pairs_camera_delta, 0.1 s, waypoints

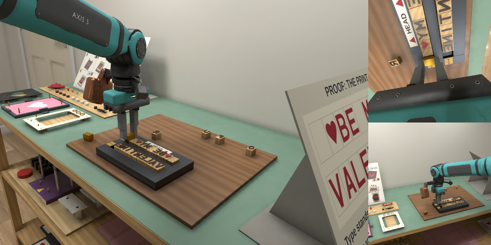R -149 28 721, -4 93 37, -66 25 -70, 23. Camera 351, 3 -93 -37

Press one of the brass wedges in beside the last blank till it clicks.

position x=+0 y=+9 z=+3 rotation rx=-0.1 ry=+0.8 rz=+0.3 grip=-23
